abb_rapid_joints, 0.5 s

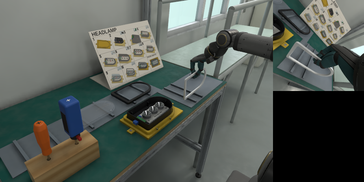R joints 96 49 80 84 -46 49 -10, 468 -339 119, -1 -7 -100, 99 -17 0, 0, tips 14 39 103, 20 44 105, 5 39 103. Torso joints 419. Base. Camera 115 421 507, 59 -63 -51, -73 -69 1
MoveAbsJ [95.7,48.9,79.7,83.6,-46.3,49.2,-9.5], vmax, fine, tool0;
g_MoveTo 0.0;
Set_thumb [13.8,38.7,102.7];
Set_index [19.5,43.7,105.3];
Set_middle [5.2,38.9,103.3];
Set_torso [418.8];
Set_base [0.0,0.0,0.0];

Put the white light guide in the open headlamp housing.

MoveAbsJ [90.7,51.8,76.3,79.6,-47.5,49.0,-10.0], vmax, fine, tool0;
Set_thumb [14.1,50.0,97.6];
Set_index [17.6,35.4,101.4];
Set_middle [4.4,35.0,100.6];
Set_base [-0.1,-0.3,0.0];
